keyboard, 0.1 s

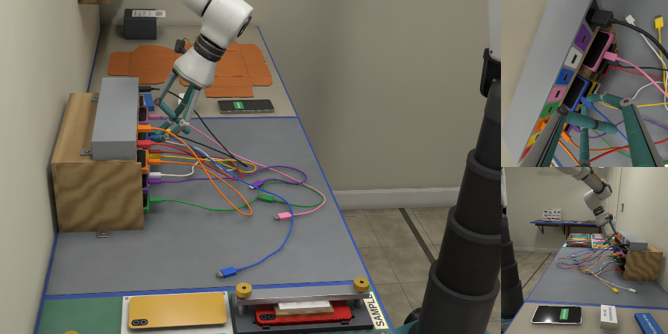R -165 615 1176, -49 87 -6, 86 50 7, 38, tips 0 53 154, 11 5 198, -10 6 198. Base. Camera 1596, 3 50 86, 100 -5 0

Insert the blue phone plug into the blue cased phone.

> a1 x14
